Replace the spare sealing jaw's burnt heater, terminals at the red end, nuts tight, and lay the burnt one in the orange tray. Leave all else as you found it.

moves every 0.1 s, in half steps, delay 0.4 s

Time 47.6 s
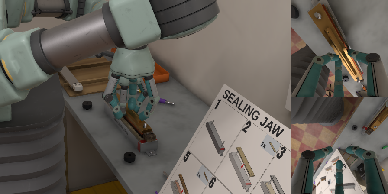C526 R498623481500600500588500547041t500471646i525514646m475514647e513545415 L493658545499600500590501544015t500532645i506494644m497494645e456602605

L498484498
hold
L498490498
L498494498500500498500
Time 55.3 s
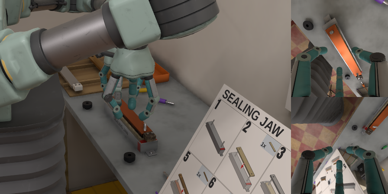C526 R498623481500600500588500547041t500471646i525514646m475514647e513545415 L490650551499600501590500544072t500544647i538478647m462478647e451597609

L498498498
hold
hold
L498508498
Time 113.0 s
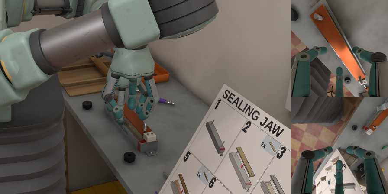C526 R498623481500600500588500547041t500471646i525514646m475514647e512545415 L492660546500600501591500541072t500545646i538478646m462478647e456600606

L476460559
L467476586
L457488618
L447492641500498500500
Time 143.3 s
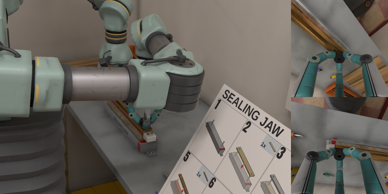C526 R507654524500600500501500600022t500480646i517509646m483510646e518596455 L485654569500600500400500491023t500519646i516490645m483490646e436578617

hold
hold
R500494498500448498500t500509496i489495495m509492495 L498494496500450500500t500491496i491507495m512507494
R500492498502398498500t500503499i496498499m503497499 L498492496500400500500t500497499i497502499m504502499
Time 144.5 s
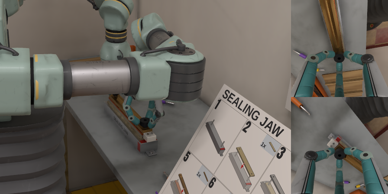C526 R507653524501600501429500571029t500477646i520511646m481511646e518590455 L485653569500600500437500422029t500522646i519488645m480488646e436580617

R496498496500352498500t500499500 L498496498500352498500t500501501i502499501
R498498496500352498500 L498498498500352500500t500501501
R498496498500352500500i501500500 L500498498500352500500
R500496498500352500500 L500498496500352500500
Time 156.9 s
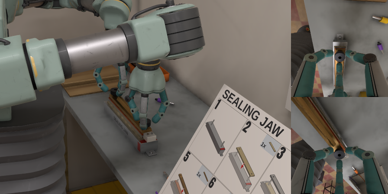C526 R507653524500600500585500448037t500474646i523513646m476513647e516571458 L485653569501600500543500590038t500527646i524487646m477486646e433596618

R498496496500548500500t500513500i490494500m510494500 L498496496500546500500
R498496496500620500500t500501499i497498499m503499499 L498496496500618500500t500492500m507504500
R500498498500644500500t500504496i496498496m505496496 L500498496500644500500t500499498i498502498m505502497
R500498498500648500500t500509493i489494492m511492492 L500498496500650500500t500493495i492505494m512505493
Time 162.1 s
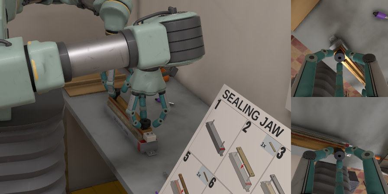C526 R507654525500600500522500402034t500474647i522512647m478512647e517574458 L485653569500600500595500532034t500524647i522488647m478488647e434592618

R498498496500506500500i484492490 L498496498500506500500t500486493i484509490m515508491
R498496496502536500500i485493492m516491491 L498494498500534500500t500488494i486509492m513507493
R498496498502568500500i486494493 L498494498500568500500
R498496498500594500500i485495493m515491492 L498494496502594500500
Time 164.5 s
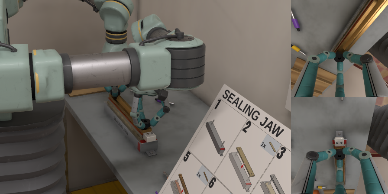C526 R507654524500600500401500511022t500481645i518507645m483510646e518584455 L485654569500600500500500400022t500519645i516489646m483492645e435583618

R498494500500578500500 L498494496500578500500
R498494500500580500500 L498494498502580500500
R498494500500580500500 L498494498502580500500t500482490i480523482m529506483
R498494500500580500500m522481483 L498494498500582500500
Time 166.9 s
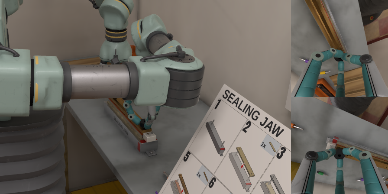C526 R507654524500600500473500596022t500481645i517508645m485510645e518593455 L485652569500600500420500439018t500513641i514510637m481494644e436578617

Rt502519490 L498502498502458500500t500504501i502490502
Rt502519490 L498506498
Rt502520490m516476485 Li500496501
Rt502519490
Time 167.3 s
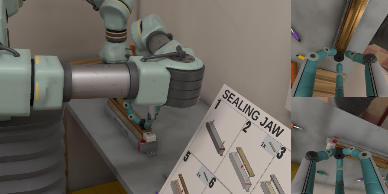C526 R507654525500600500473500596022t500480645i517508645m484510645e518593455 L485653569500600500482500402037t500526646i524495645m475485646e435582618

Rt502519490 Lt500497500i497501500m503501500
Rt502520490 L498498498t500489500i490505500m509505500
Rt502520490 Lt500489500i489506500m509505500
Rt502520490 Lt500489500i490506500m510506500
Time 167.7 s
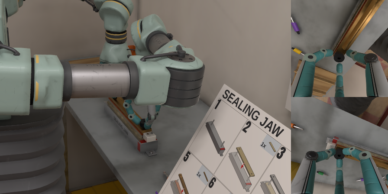C526 R507654525500600500473500596022t500480645i517508645m484509645e518593455 L485654569500600500493500400041t500529646i525486646m475486646e436582618

Rt502520490 Lt500498499i496502498m503502499
Rt502520490 Lt500492495i488507492m510506494
Rt502520490i469495482 Lt500485491i479512486m518511488
Rt502520490 L498498496i480512487m518510489
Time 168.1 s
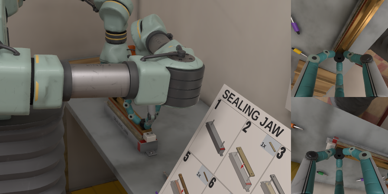C526 R507654525500600500473500596022t500480645i517508645m484509645e518593455 L485654569500600500492500400025t500520647i518490648m482489646e435582618

R500496496500506500500t502520490 L498496496500504500500i481511489m517509490
R500496496500516500500t502520489 L498496496500526500500
R500496496500526500500t502520489 L498496496500552500500i481512489
R500496498500534500500t502520489 L498496496500572500500t500484492i479514487m520510488
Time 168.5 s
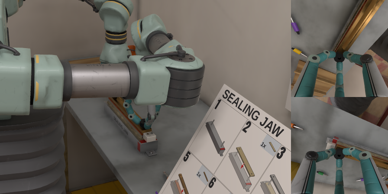C526 R507654525500600500473500596022t500480645i517508645m484509645e518593455 L485654569500600500492500400023t500519646i517490646m483491645e435582618

R500496498500536500500t502520490 L498496496500578500500t500481490i478517484m524510485
R500496498500538500500t502520490 L498496496500580500500t500480489i477521482m527509484
R500494500502538498500t502518490i468494481m522492488 L500496498500580500500i478524481m528507484
R505494506502538498500t502515491i469490479m513510499 L500496498500580500500i479527481m529505484
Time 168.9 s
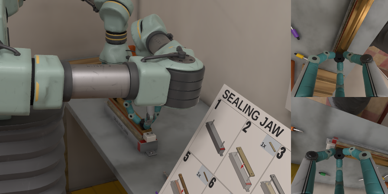C526 R507654525500600500481500598022t500480645i517508645m484509645e518593455 L485654569500600500474500403023t500519646i515488646m482493646e436582618

R507496507502534498500t502512494i471490480m517508495 L500496500500576500500i480528481m531502484
R507496507502524498500t502511494i471491480m516507494 L500496500500554500500
Rt502511494 Li483531482m530498485
Rt502511494i469493480m516506494 Li484533481m529496485
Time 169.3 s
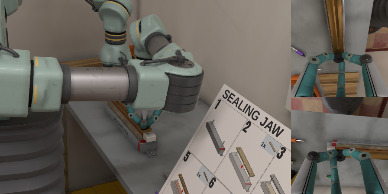C526 R506654523500600500503500600015t500486643i514509645m489488637e518595454 L484654569500600500433500426022t500517645i513484645m480497645e436580617

Rt502511494i469494480 Lt499482490i484534481m529494486
R507496507t502511494m517506493 Lt499482490i485535481m529493486
Rt502511494i469495481 Lt499482490i485536480m530492486
Rt502510494m517505493
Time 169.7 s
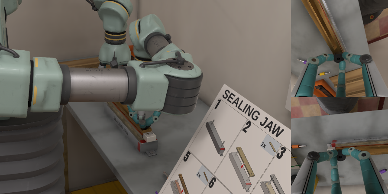C526 R506654523500600499515501599015t500486643i516507645m489489637e517596455 L484654570500600500414500448021t500517644i512482645m483499644e436579617

Rt502508496i477493486m512501494 Lt499486493i487529486m523495490
Rt501503499i491499497m504501499 L504492496t500495498i494509497m507500498
R507494507t500499500i500501500m499501500 L501490494t500501500i500499500m499501500
R507492505t500499500i501502500m498502501 L502488496t500502500i502499500m498499500
R504488504t500499499i501503499m497503500 L502486496t500503500i504499500m498498500
R500478502t500499499i501503499m496504501 L500476498t500503500i504499500m498497500
R498464498t500492500i506506500m488516506 L498464496t500509501i509500501m494492501
R493440489t500489502i506506501m487517508 L488438499i509502501m495490501
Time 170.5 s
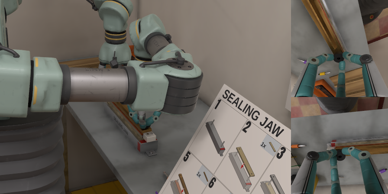C526 R506654524500600499516501599019t500483644i518506645m489488637e517596455 L484654569500600500414500448024t500518645i512481646m481498645e436578617

R487418475t500492502m491518507 L474416501i508503501
R477408452i502502501m495512504 L451408508i505503500m498495501
R464412432t500495501i505503501m494510502 L427414512t500504500i505501500m497496501
R456420414t500487501i512507501m488511502 L407420517t500512500i511496500m490492501
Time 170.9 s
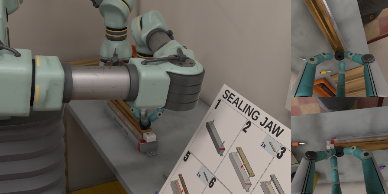C526 R507651525501600500516500599025t500479644i521510645m484494639e518594455 L485650569500600500414500449032t500523646i517480646m478495645e436577617

R453424407t500479501i518511501m482513501 L399424517t500520500i517491500m483489500
R456432412t500476500i521512500m479513500e510480445 L405432517t500525500i522488500m478487500
R463442424e507494455 L419442513
R474458445 L443458510
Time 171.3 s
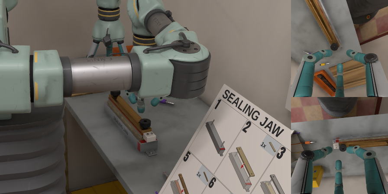C526 R504637518501600501516499599043t500470646i526515646m474512646e520585450 L478636571500600500414500449044t500530646i526484647m474486646e427571619

R484472464 L462472506
R492484481 L480484502
Rm499501500
hold
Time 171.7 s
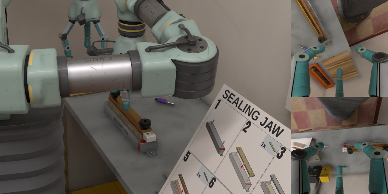C526 R496624503501600501516499599093t500444647i547527647m453527647e522580439 L461624574501600500414501449092t500555647i546473647m453473647e410570622

hold
hold
hold
hold
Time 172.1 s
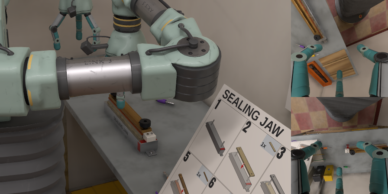C526 R494621499501600500516499599099t500442647i550528647m450528646e522579437 L457621575500600500414500449100t500558646i550471647m450471647e405571622

hold
hold
hold
hold
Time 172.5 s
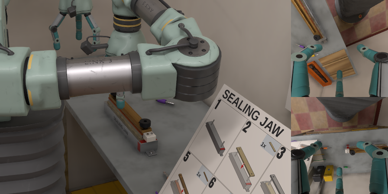C526 R494621499501600500516500599099t500442647i550528647m450529646e522579437 L457621575500600500414500449100t500558646i550471647m450471647e406571622

hold
hold
hold
hold
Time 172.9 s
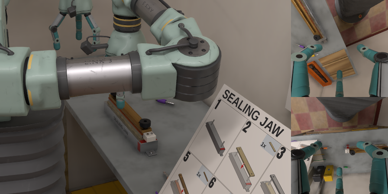C526 R494621499501600500516500599099t500442647i550528647m450529646e522579437 L457621575500600500414500449100t500558646i550471647m450471647e406571622

done
